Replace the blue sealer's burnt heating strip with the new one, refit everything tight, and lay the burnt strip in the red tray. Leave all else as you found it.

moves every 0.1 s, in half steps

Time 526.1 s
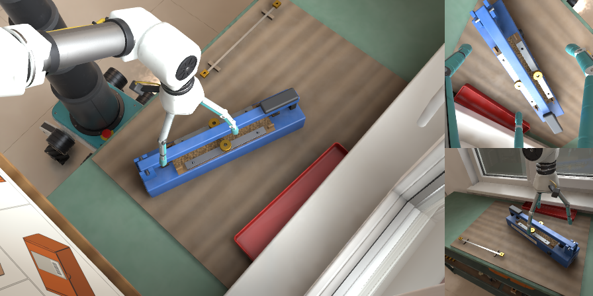C569 R469737354500600500557500582175t500404700i583548700m417548700e404609320

R499498504
B500503500
B502512500
B503525500
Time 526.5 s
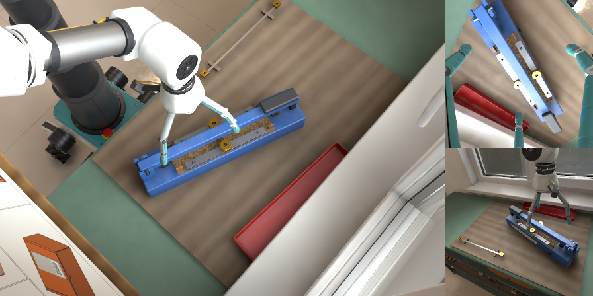C569 R470737355500600501557499582175t500404700i583548700m417548700e405609321

B505538501
B506549501
B507557501
R504498509 B507562501
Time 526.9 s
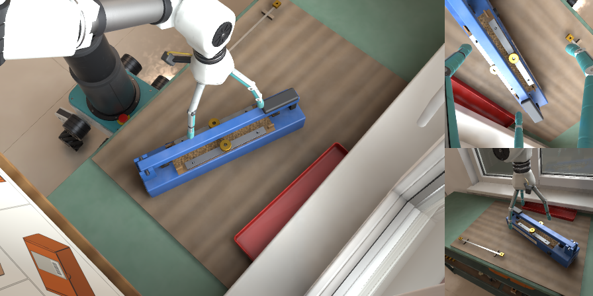C569 R486737372500600500557500582175t500404700i583548700m417548700e419609336

B508565502
B508566502
B508565501
B508561501
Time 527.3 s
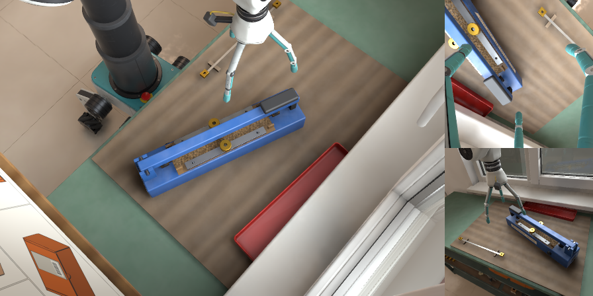C569 R505737394500600500557500582175t500404700i583548700m417548700e437609356

B507555501
B506546501
B504536501
B503524501
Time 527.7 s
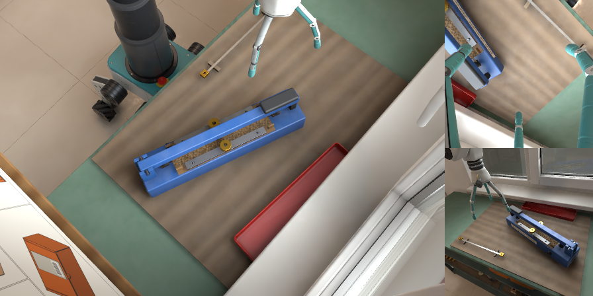C569 R517737408500600500557500582175t500404700i583548700m417548700e450609370

B501512500
hold
hold
hold
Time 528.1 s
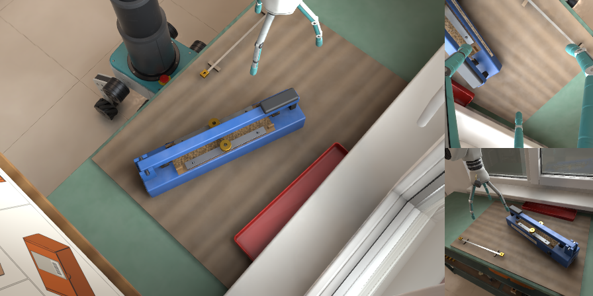C569 R517737407500600500557500582175t500404700i583548700m417548700e451609372

hold
hold
R493486494500508500500t500501500i499499500m501499500e483506484 B500500500
R482474478500520500500t500507500i494497500m506497500e457514462
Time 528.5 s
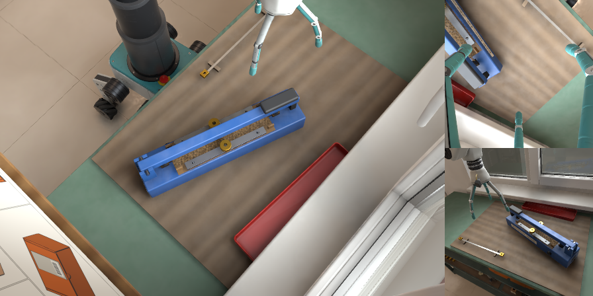C569 R517736407500600500558500581175t500405700i582547700m418547700e452609373

R462464445500538500500t500512500i490494500m510494500e423524437
R442462416500556500500t500511500i490495500m510495500e401518428
R432464398498568500500t500511500i491495500m509495500e387518427
R425468388498576500500t500511500i490495500m509494500e383518435
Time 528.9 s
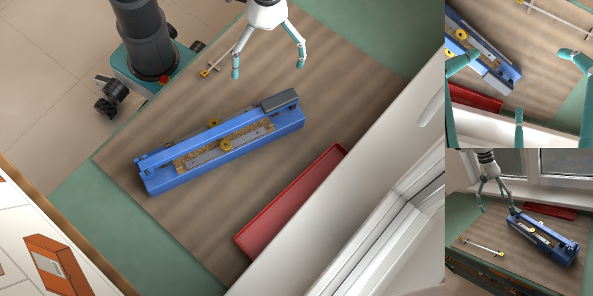C569 R508730393501600500581499559147t500420700i569540700m431540700e437611362

R424474386498578502500t500511500i491494500m509494500
R424480386500580502500t500511500i491494500m509494500
R425488390500578502500t500511500i491494500m510495500e390518461
R430496395500572500500t500511500i490495500m510495500e393532465
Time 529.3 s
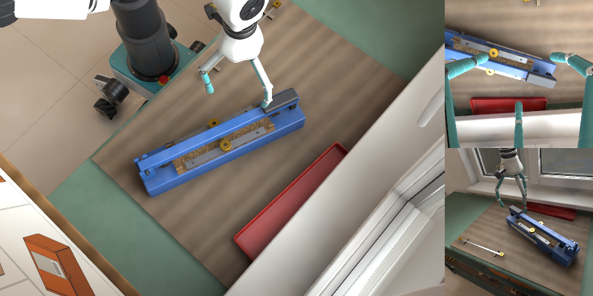C569 R495727373500600500598500517119t500435700i557533700m443533700e418614353

R442506416498558500500t500511500i490495500m510495500e417528476
R458512438498542500500t500511500i490495500m510494500e446520487
R478512469500524502500t500511500i490494500m510494500e475512495
Rt500511500i490494500m510494500
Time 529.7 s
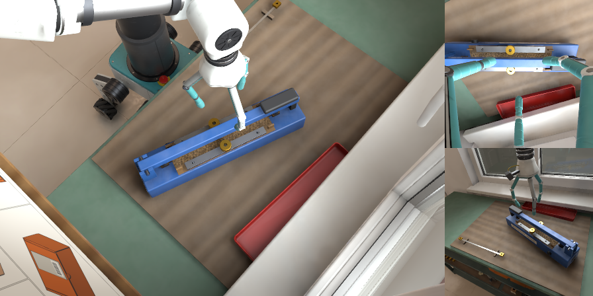C569 R489729363500600500600500494090t500449700i545526700m455526700e407617350

R498500500t500506499i493496499m507496499
R499498504t500521496i475485495m526485495
R499498504498500500500t500502500i498499500m502499500
Rt500497501i504502501m496502501
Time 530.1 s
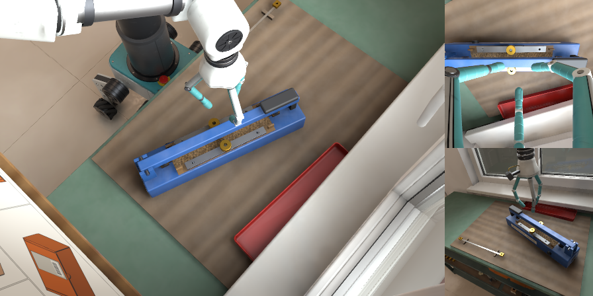C569 R489729363500600500600500493060t500462698i531518698m469518698e406618350

hold
hold
hold
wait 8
R499494506
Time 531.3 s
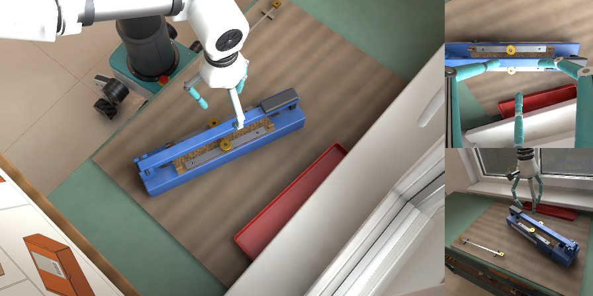C569 R489729363500600499600500493077t500455699i539523699m461522699e406618350

hold
hold
hold
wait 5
R499496504e492512498
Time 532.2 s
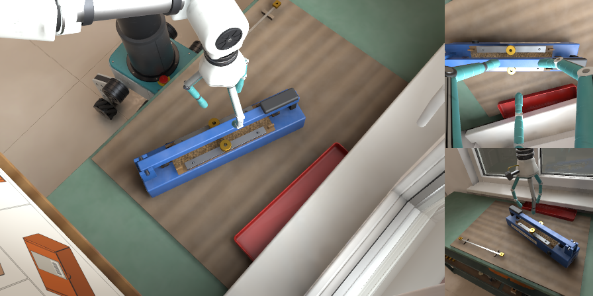C569 R489729363500600499600500493077t500455699i539523699m461522699e406618350

Re490516498
Re490520500
hold
Re490520500
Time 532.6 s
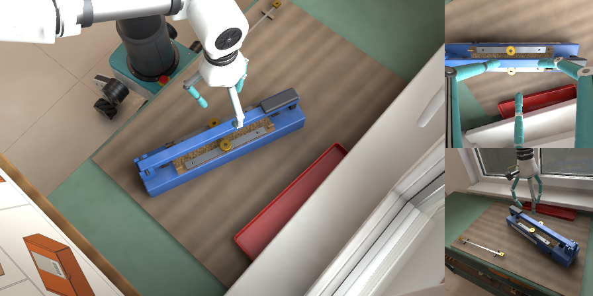C569 R488729363500600499600500493077t500455699i539523699m461522699e405620350

Re488522499
Re488526499
Re488526499
Re490526500
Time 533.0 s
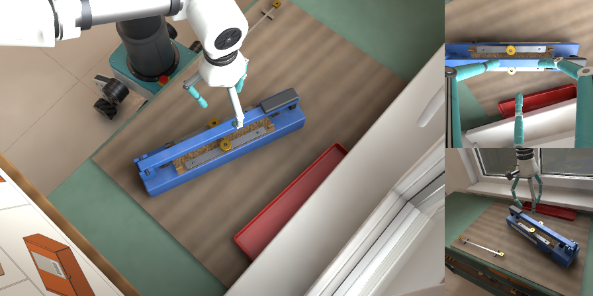C569 R488729363500600499600500493077t500455699i539523699m461522699e404623350

Re490528500
Re489526502
Re487530501
R500496502e487534501
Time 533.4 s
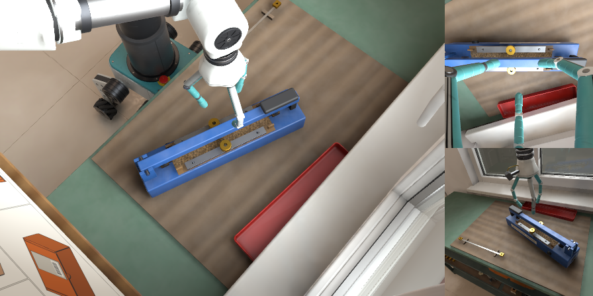C569 R489729363500600499600500493077t500455699i539523699m461522699e402627350

Re487536501
Re487538501
Re487538501
Re490540500
